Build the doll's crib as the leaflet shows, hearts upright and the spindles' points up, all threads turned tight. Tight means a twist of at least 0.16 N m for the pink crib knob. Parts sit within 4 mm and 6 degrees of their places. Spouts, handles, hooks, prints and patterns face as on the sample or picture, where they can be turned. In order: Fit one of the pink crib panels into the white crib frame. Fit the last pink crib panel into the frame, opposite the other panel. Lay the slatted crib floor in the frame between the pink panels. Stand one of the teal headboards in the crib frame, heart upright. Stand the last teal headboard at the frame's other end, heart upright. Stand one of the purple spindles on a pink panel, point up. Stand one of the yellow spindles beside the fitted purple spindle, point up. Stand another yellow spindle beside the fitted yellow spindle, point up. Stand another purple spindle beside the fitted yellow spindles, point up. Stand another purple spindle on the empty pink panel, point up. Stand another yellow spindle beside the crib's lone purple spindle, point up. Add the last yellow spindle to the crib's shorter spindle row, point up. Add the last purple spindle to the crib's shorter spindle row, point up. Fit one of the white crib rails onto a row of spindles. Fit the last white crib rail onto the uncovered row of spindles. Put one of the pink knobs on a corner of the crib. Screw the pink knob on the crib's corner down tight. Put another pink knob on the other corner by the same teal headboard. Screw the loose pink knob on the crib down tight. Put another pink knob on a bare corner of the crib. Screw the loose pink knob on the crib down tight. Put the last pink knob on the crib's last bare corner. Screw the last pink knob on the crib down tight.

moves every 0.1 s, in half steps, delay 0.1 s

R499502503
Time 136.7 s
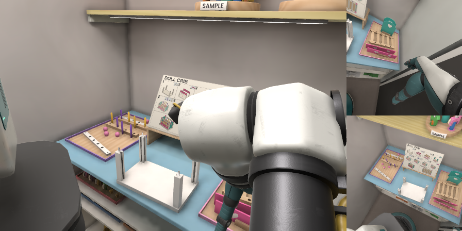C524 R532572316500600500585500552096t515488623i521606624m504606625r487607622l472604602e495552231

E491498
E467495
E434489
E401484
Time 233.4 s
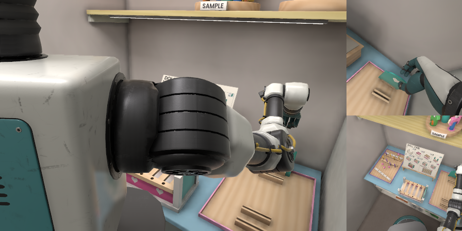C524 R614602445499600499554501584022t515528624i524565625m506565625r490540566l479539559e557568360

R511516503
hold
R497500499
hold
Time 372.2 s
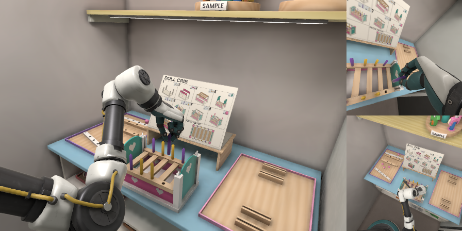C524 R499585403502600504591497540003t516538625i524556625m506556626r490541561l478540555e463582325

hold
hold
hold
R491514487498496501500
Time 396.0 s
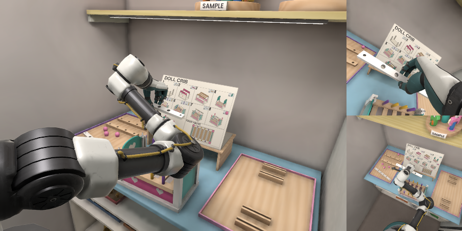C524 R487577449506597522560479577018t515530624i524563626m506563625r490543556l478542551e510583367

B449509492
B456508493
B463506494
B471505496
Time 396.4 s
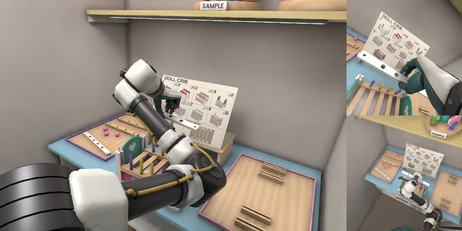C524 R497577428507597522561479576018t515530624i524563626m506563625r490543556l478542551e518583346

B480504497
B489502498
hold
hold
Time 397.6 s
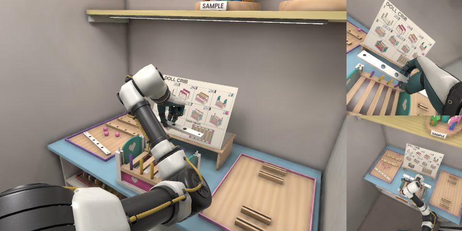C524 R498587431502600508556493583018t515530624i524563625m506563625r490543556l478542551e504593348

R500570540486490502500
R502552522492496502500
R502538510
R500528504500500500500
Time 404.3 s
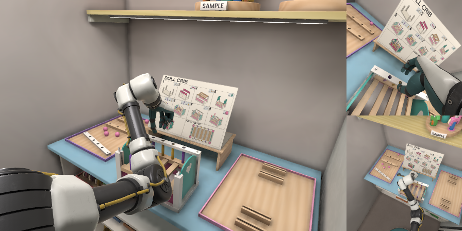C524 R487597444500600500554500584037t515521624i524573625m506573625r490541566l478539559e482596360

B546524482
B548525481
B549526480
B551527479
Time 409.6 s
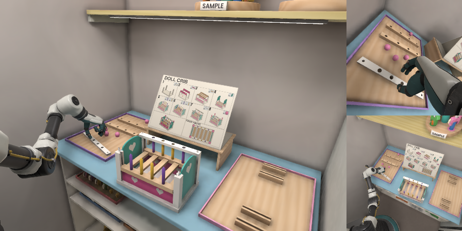C524 R405639494500600500574500567037t515521624i524573625m506573625r490541566l478539559e389612399

R498536499
R498522499
hold
hold
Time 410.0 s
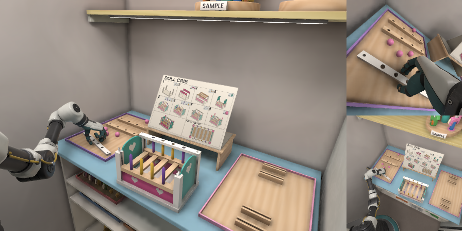C524 R405645494500600500574500567037t515521624i524573625m506573625r490541566l478539559e389613398

hold
Rt500505500i500496500m500495500
hold
Rm500495500
Rt500504500i500496500m500495500
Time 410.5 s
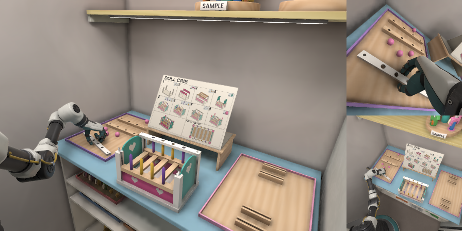C524 R405645494500600500574500567029t515525624i524569625m506569625r490541566l478539559e389613398

Rt500504500i500496500m500495500
Rm500495500
Rt500504500i500496500m500495500
Rt500499500i500496501m501500500
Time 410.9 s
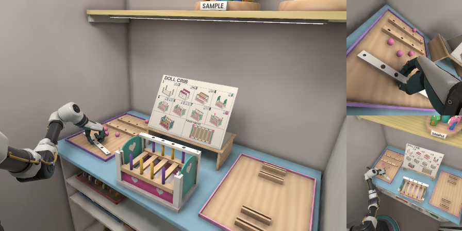C524 R405645494500600500574500567022t515528624i524565625m506564626r490541566l478539559e389613398

Rm500501500
hold
Rt500507499i499499499m500496499
Rt501513497i499497498m500493498r500500497l501500498
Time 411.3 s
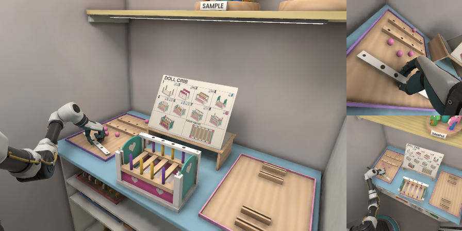C524 R405645494500600500574500567022t515526625i524563626m506564626r490541566l478539559e389613398

Rt501516496i499495498m500492497
Rt501514496i499494498l501501497
Rr500500497l501500497
hold
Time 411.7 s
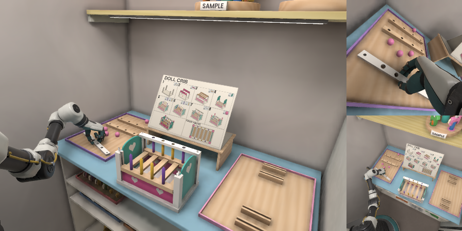C524 R405645494500600500574500567018t515530624i524563625m507563625r490541562l479540556e389613398

Rr500500497l500500498
Rm499493497r500500497l500500498
hold
Rr500501497l500501498
hold
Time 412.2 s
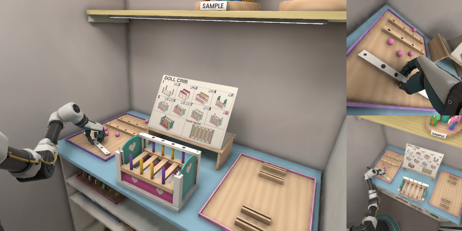C524 R405645494500600500574500567018t515530624i524563625m506563625r490540558l479540553e389613398

hold
R500490498r499501499l500501498
R499474496
R500456498
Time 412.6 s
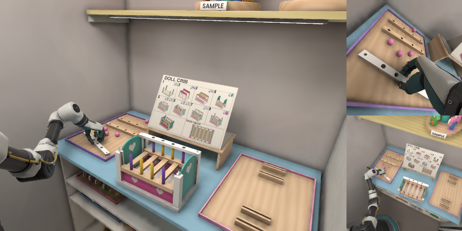C524 R405643494500600500574500567018t515530624i524563625m506563625r490542557l478541551e389613398

R500448498r500501499
R500456498
hold
R497494497
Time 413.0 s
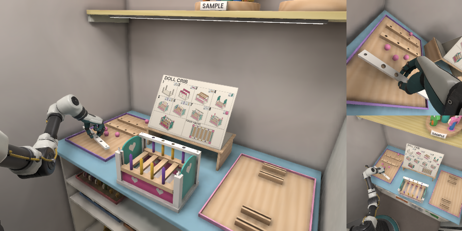C524 R405635494500600500574500567018t515530624i524563625m506563625r490543556l478541551e389611400

hold
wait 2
R511476493502492500500
R523450486504484501500
R544426472507474504500
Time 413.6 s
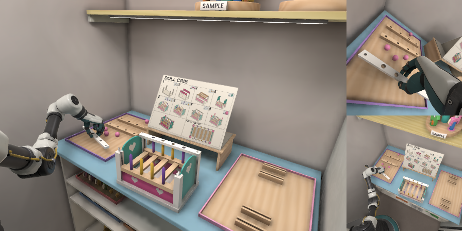C524 R406632493500600501572500570018t515530624i524563625m506563625r490543556l478541551e391612399

R558418462508468508500
R567412454508462508500
R564410451508462506500
R558410444505462503500t500512497
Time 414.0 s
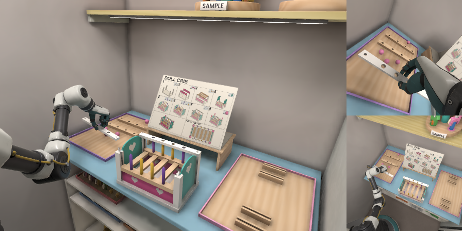C524 R417616486494600506555498583018t515530624i524563625m506562625r490543556l478541551e411614396

R552410437502464501500
R546416430498466499500
R541426427497468495500
R533444434496472493500
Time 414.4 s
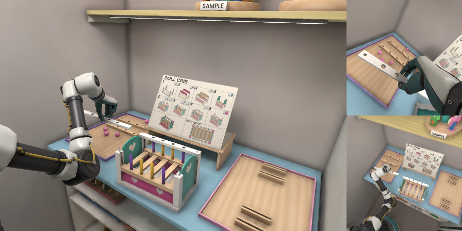C524 R427599474493600505534497594018t515529624i524563625m506562625r490543556l478541551e439605389

R521466445497480495500
R510484466495488497500
hold
hold
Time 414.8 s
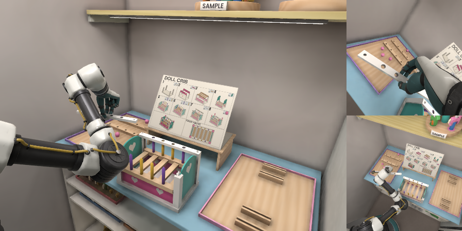C524 R431593465497600502521498598018t515529624i524563625m506562625r490543556l478541551e456594381

hold
hold
R500500498
hold
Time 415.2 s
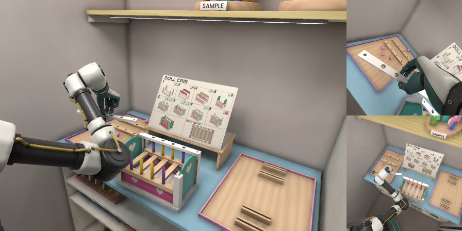C524 R431593465497600502521499598018t515529624i524563625m506562625r490543556l478541551e456594381

B497500492
B492499477
B486498459
B481498445
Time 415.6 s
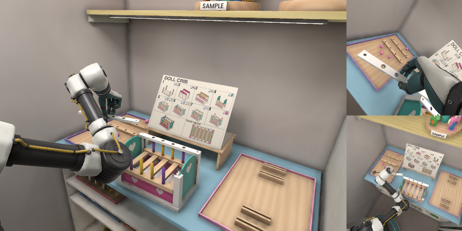C524 R438593460497600502525499597018t515529624i524563625m506562625r490543556l478541551e461593372

B477498436
B476499432
B477499433
B480499442
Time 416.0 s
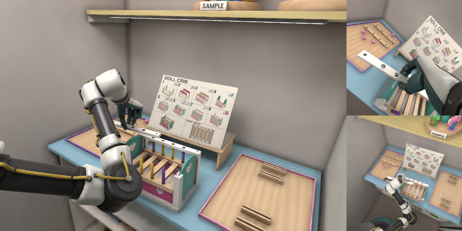C524 R465593432497600503543499590018t515529624i524563625m506562625r490543556l478541551e471593341

B484498453
B489499469
B495499487
hold
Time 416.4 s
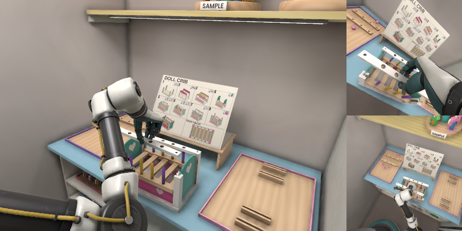C524 R480593412497600503554499584018t515529624i524563625m506562625r490543556l478541551e474593324

hold
hold
hold
hold
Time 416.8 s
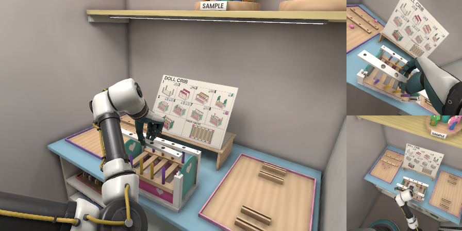C524 R480593412498600503554499584018t515529624i524563625m506562625r490543556l478541551e474593325

R497496499
R497488499e498490501
R497474499e494482502
R499460498e488472503
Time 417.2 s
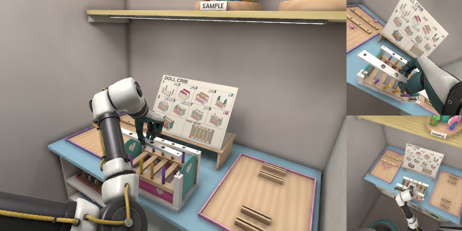C524 R480592412497600503553499584018t515529624i524563625m506562625r490543556l478541551e474592325

R498452497e484466509
R497444499e483462514
R497440499e483460517
R497444499e485460513
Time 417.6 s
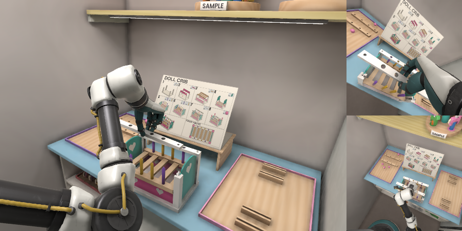C524 R480581412497600503554498584018t515529624i524563625m506562625r490543556l478541551e470585328

R497452499e486460507
R497454499e487460506
R498456501e488458504
R498454501e491458504
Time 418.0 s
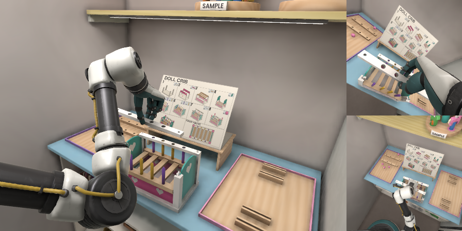C524 R480571412497600503554499584018t515529624i524563625m506562625r490543556l478541551e467577330

R498454501e491456504
R497454499e491456501
R497454499e493456500
R497458499e494456499
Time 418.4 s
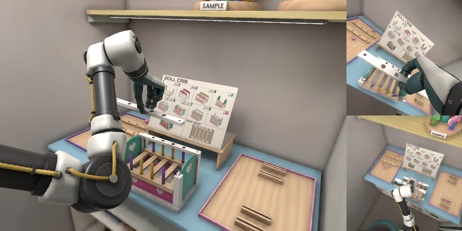C524 R480562412497600503554499584018t515529624i524563625m506562625r490543556l478541551e465568331

R497458499e494456499
R496458501e494456499
R497458499e494454499
R497462499e497456495
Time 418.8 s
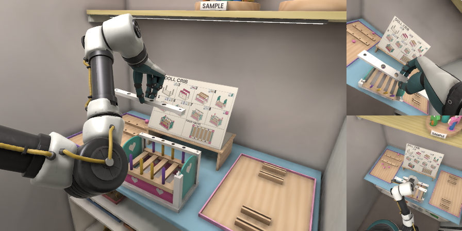C524 R480553412497600503554499584018t515529624i524563625m506562625r490543556l478541551e464560332

R498472501e499462491
R498484501
hold
hold
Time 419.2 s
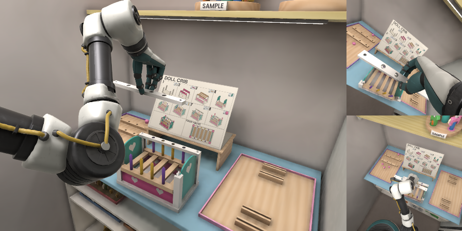C524 R480548412498600503554499584018t515529624i524563625m506562625r490543556l478541551e463554331

R497500499
hold
Rt499513496m500494498
R497500499
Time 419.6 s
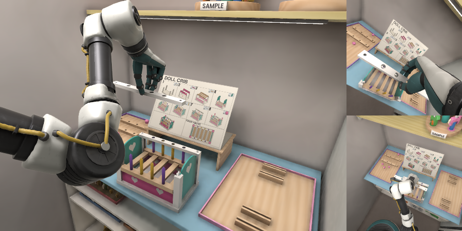C524 R480548412498600503554499584018t515529624i524563625m506562625r490543556l478541551e463555331

R502514496
R504532492500498500500
R505564487
R502590482500498500500t501512497m500492497
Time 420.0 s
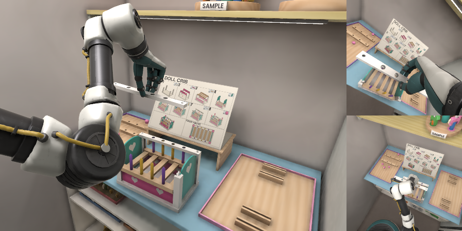C524 R481552411498600503553499585018t514530624i524563625m506563626r490543556l478541551e466555324

R497604482499496498500
R495608482498494497500
R494608487498494497500
R494608492
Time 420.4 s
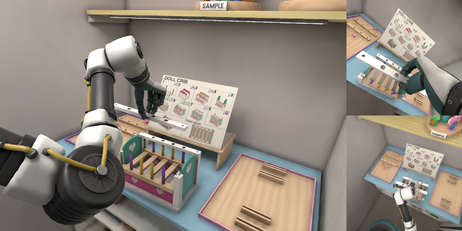C524 R481572408499600502551499586018t514530624i524562625m507563626r490543556l478541551e465561312

R497604495501498497500
R495598496501498497500
R496574498
R497552499
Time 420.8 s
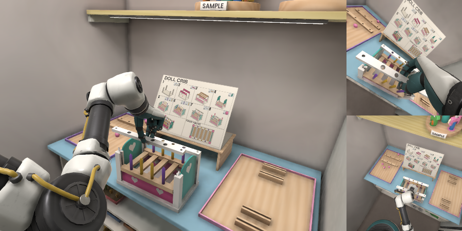C524 R480592407500600501549499587018t514529624i524562625m507563626r490543556l478541551e458569308

R500536500t502512497
R497528499
R497524499
R498520501
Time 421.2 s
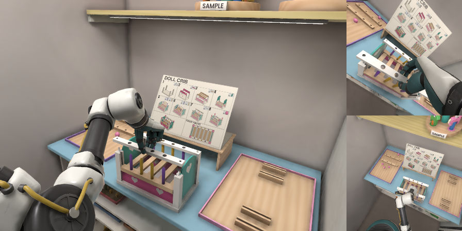C524 R480599407500600501549499587018t515529624i524562625m507562626r490543556l478541551e455571307

R498514501
hold
R497500499
hold
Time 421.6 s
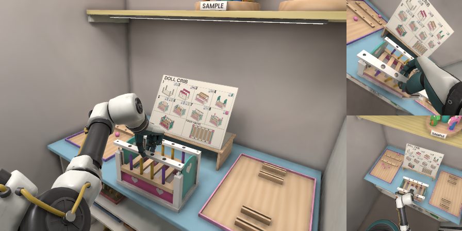C524 R480601407500600501549499587018t515529624i524562625m507562626r490543556l478541551e454572308

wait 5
R498500501
R498502504
hold
hold
hold
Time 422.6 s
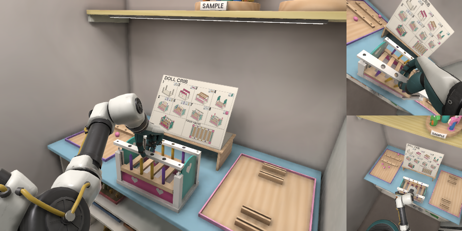C524 R480601407500600501549499587018t515529624i524562625m507562626r490543556l478541551e453572308

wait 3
R499504498497502499500
R498510497496504498500
R498514497496504498500
R496514498
R499510498499502498500
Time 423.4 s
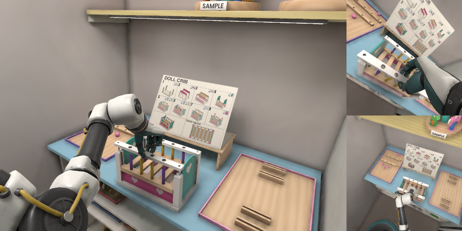C524 R480603407501600499551500586018t515529624i524562625m507562626r490543556l478541551e451574309

R500508500
R500508500
R499506503
R497504499
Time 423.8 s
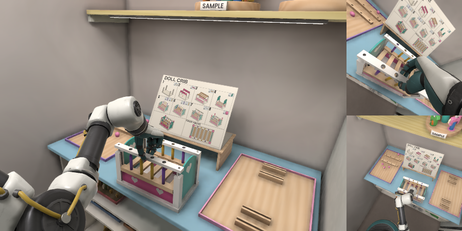C524 R481605407502600499551500586018t515529624i524562625m507562626r490543556l478541551e451574309

R493504497
R495504496
R497504499
R498506501
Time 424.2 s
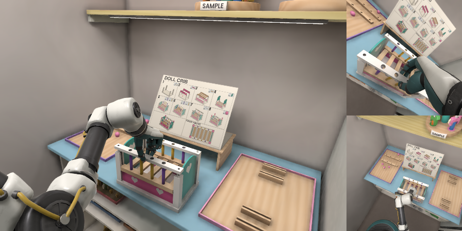C524 R480605407502600499551500586018t515529624i524563625m507562626r490543556l478541551e450574309

R498506501
hold
hold
hold
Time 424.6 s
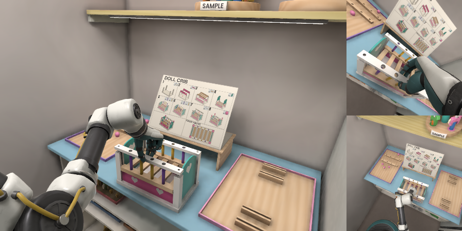C524 R480606407502600499551500586018t515529624i524562625m507562626r490543556l478541551e450575309

R498508501
R498514501t502513497m499492497
R497518499
R499516498
hold
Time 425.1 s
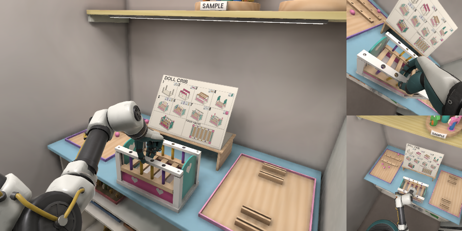C524 R480608407502600499551500586018t515529625i524562625m506562625r490543556l478541551e449575309

hold
R497504499
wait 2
Rt501506498i500497499m500496498
Rt500499500i500499500m500499500
Rt500498500i500502500m500502500
Rt500496500i500505500m500504500
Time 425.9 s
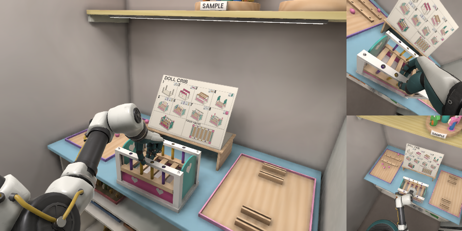C524 R480609407502600499551500586020t515528624i524563625m506563626r490543556l478541551e449576309

Rt500491500i500511500m500512500r500499502l500499501
R498500501r500497503l500498505
Rt500495500i500506500m500507500r500498506
Rr500499504
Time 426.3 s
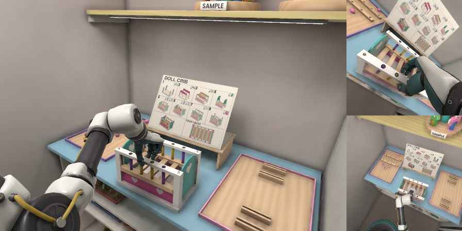C524 R480609407502600499551500586038t515520625i524573625m506574626r490541558l478540553e449576309

hold
Rr500500502l501500502
Rr500500502
Rr500500502
Rr500500502l500500502
Rr500500502
R497490499r500500502l500500502
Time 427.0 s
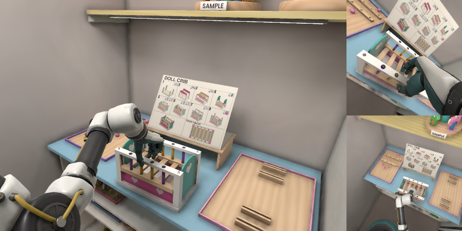C524 R480609407502600499551500586039t515519624i524573625m506574626r490540564l478539558e449576309

R497470499
R498444508498496501500r500500501
R497426524494492502500
R499426547488484504500
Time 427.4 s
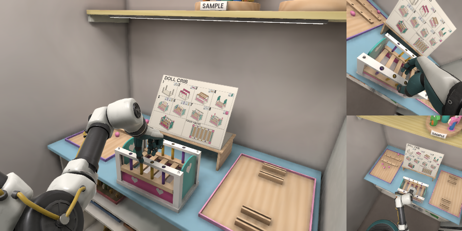C524 R480602408501600499550501587039t515519625i524573625m506574626r490540566l478539560e452573312

R502442567482478503500
R506458579480470502500
R510468578483466500500
R517468574487466499500
